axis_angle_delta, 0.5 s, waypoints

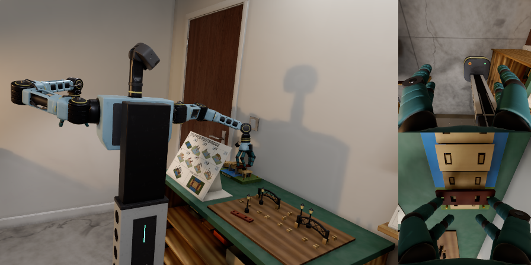R 35 -715 101, -19 -1 -98, 5 -100 0, 79, tips 18 -46 131, 19 49 131, -19 29 131, -19 -28 131. L 449 208 280, 0 0 -100, 0 -100 0, 112, tips 19 66 131, 19 -66 131, -19 -66 131, -19 66 131. Base. Camera -1176 401 567, 83 -52 -18, -51 -85 9

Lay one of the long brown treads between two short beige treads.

right position: -0.1 0.1 -1.3; rotation: -0.01 1.00 -0.01 1.2; gripper: 6.4; thumb: 0.0 1.3 0.0; index: 0.0 -2.0 0.0; middle: 0.0 0.0 0.0; ring: 0.0 0.0 0.0
left position: 0.0 0.0 0.0
base: 0.0 0.0 0.0
